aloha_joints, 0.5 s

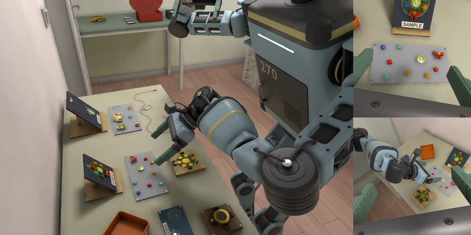R joints 92 48 -22 141 -85 83 31, 350 -124 1253, 43 73 -53, 85 -52 -2, 110. L joints 88 26 -89 116 23 -85 -96, 515 40 924, 71 -10 -69, -13 -99 1, 110. Torso joints 454. Camera 625 614 1429, -24 -79 -56, -96 29 0
[1.542, 0.447, -1.545, 2.023, 0.396, -1.480, -1.674, 1.00, 1.600, 0.836, -0.378, 2.452, -1.481, 1.448, 0.538, 1.00, 0.454]

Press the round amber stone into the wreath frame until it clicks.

[1.530, 0.429, -1.570, 2.011, 0.369, -1.496, -1.644, 1.00, 1.594, 0.837, -0.379, 2.453, -1.483, 1.445, 0.535, 1.00, 0.455]
